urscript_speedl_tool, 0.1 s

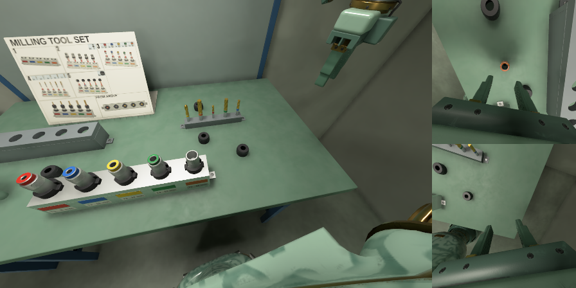R 268 168 342, 0 100 0, 77 0 64, 49. L -591 322 140, 1 100 -1, 23 0 97, 47. Base. Camera 419, 0 78 63, 100 0 0

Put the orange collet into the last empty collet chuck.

speedl(in_tool([0.000, 0.000, 0.000, 0.00, 0.00, 0.00]), a=5) # right
rq_move(141) # right
speedl(in_tool([0.034, -0.010, 0.099, 0.03, -0.01, -0.11]), a=5) # left
rq_move(146) # left
set_base([0.000, 0.000, 0.00])
